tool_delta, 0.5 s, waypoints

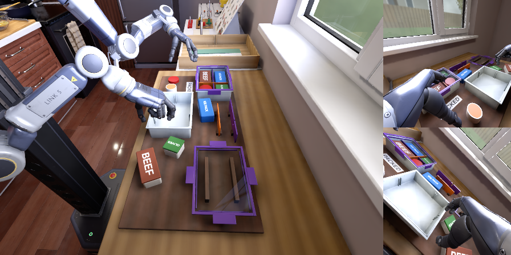R -126 390 436, 0 100 1, 99 0 16, 66, tips 15 6 124, 23 87 125, 6 87 125, -10 40 66, -21 39 60. L -58 367 804, -9 79 -61, -90 21 39, 96, tips 15 12 123, 21 -106 124, 4 -106 125, -13 -107 122, -28 -104 102. Base. Camera 513, -2 71 70, 100 3 0

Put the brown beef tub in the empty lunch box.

R377459513501499480499t500500500i500500500m500500500r500500499l500500500 L500500500t500500500 B500500500
